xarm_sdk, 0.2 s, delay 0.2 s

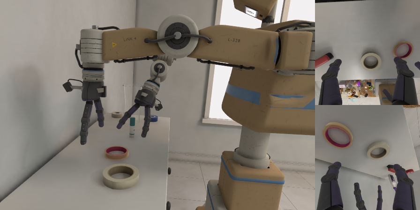R 454 81 133, 33 45 -83, -70 70 10, 126, tips 0 -74 146, 0 74 147. L 547 197 160, 0 0 -100, 0 -100 0, 126, tips 0 75 146, 0 -74 147. Camera 332 808 384, 5 -98 -21, -100 -7 6
right.set_servo_cartesian([454.5, 80.9, 133.4, 173.1, 32.9, -138.8])
right.set_gripper_position(850)
right.move_thumb(0.0, -74.4, 146.1)
right.move_index(0.0, 73.7, 146.7)
left.set_servo_cartesian([547.4, 196.5, 159.8, 180.0, 0.2, 0.0])
left.set_gripper_position(850)
left.move_thumb(0.0, 74.6, 146.0)
left.move_index(0.0, -74.1, 146.5)

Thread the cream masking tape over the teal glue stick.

right.set_servo_cartesian([458.9, 151.4, 89.7, 177.4, 43.3, -123.4])
right.move_index(0.0, 73.6, 146.8)
left.set_servo_cartesian([547.3, 196.6, 159.6, 180.0, 0.2, 0.0])
